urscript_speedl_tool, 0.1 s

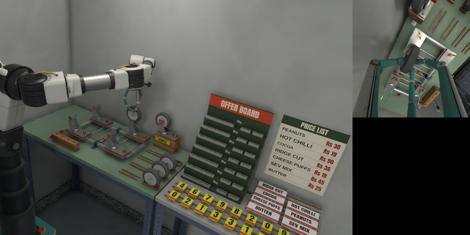R -155 775 1570, 0 100 1, -49 1 -87, 22, tips 0 -24 200, 11 9 198, -12 9 198. Base. Camera 981, 6 45 89, 99 -13 0

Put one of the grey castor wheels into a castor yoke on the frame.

speedl(in_tool([-0.009, 0.001, 0.014, 0.00, 0.00, 0.00]), a=5)
rq_move(244)
set_thumb([0.000, 0.000, 0.000])
set_index([0.000, 0.000, 0.000])
set_middle([0.000, 0.000, 0.000])
set_base([0.000, 0.000, 0.00])
